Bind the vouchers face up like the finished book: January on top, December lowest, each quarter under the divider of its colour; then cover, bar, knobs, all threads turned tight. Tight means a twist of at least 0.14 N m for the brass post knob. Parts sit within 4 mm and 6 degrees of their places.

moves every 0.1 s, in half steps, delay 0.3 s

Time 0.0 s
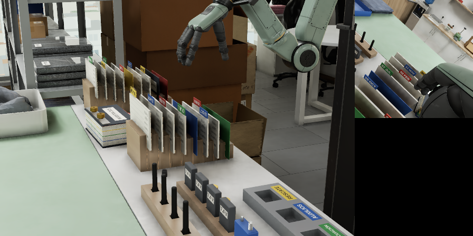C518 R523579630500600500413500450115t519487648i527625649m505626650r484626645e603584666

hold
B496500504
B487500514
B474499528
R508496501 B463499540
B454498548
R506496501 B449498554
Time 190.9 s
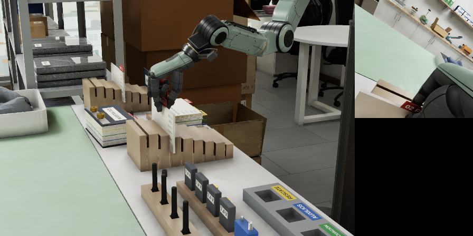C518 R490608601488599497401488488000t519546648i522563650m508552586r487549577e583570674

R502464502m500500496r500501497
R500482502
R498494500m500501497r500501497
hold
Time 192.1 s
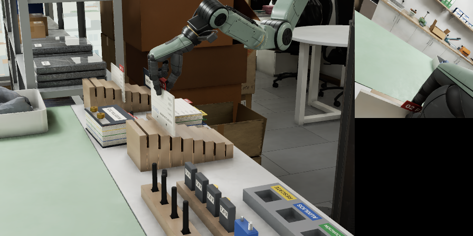C518 R490594602488599497401487488000t519547648i522563650m508554576r487551568e582568672

R492474582493490517500
R503496580489486527500
R512512575489486529500
R517520568489488531500
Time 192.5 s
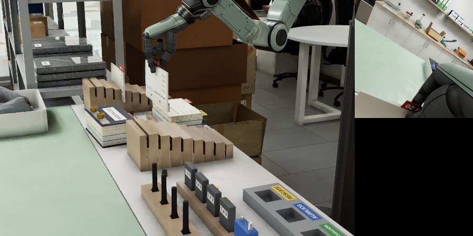C518 R485581617486599495402485487000t519547648i522563650m508554576r487551568e579570679

R520528560489488531500
R523532557487488530500
R525536557486490532500
R525536557486492532500
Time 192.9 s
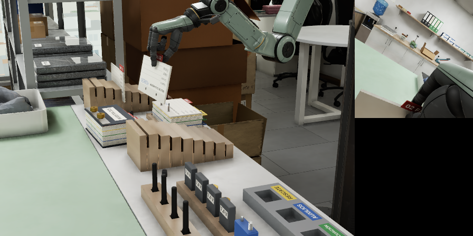C518 R486582634466593485409463480000t519547648i522563650m508554576r487551568e592584697

R525536555487494530500
R527538553485494530500
R528540551485496530500
R528538551485500530500
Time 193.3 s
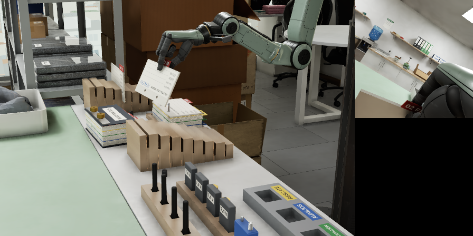C518 R490589646447580472422441478000t519547648i522563650m508554576r487551568e611593713

R526538549485504528500
R527538545485504528500t508536482r500501499
R529536542483504528500
R529536545483508528500
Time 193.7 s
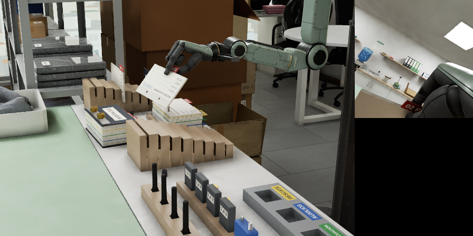C518 R495596657432563462438423484000t519547648i522563650m508554576r487551568e629595723

R528536549483510526500
R529536545482510525500
R529536543482512525500
R527534541483514526500
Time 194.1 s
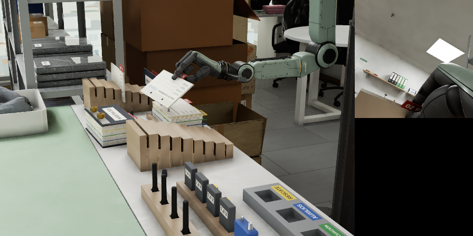C518 R502604668418540459457410498000t519547648i522563650m508554576r487552567e639594727

R524530537486512522500
R520524528489510516500
R513516518492508513500
R505506507
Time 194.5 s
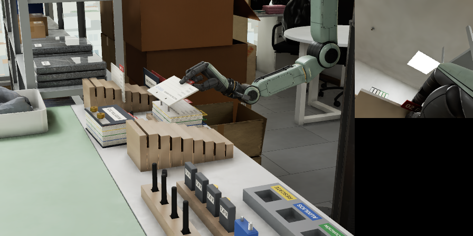C518 R508610677410521462473404512000t519547648i522563650m508554576r487552567e639594727

hold
hold
hold
hold
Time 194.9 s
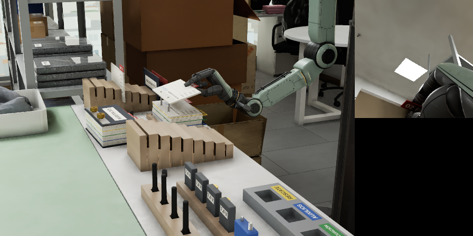C518 R511614682406510467483403519000t519547648i522563650m508554576r487552567e636595726

hold
hold
R498500498
hold
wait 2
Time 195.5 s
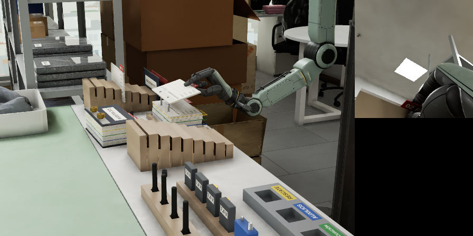C518 R510614682406510467483403519000t519547648i522563650m508554576r487552567e636595726

R504506503
R506514503
R504516503502500498500
R500514502
R500512500500500500500
